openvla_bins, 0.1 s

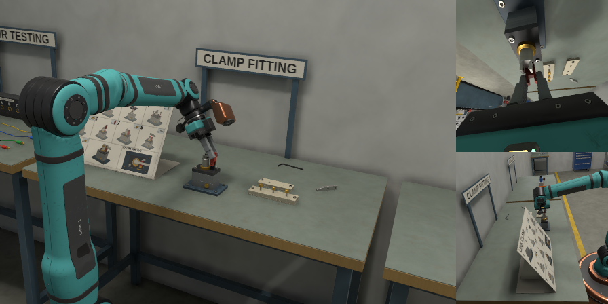R -48 8 1452, 44 90 -1, 41 -19 89, 19. Camera 1482, 5 -94 -34

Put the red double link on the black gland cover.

128 128 128 129 128 127 0
